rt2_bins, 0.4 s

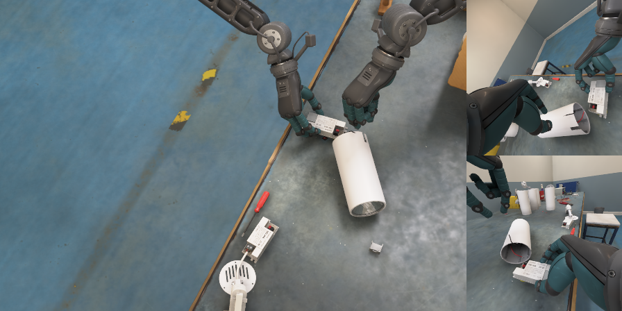R 454 239 36, -7 62 -78, 99 10 -1, 34, tips 14 22 124, 23 71 125, 6 71 125, -10 43 56. L 486 353 158, 21 25 -94, -83 56 -4, 6, tips 15 -31 124, 15 -62 126, 6 -43 74, -10 -40 66. Base. Camera 1242 498 1352, -42 -27 -87, -42 90 -8

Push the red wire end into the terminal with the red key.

0 128 128 128 128 128 128 204 128 128 128 128 128 128 128 128 128 128 128 128 107 118 119 109 83 153 252 128 126 128 129 129 128 128 128 128 128 128 128 128 128 128
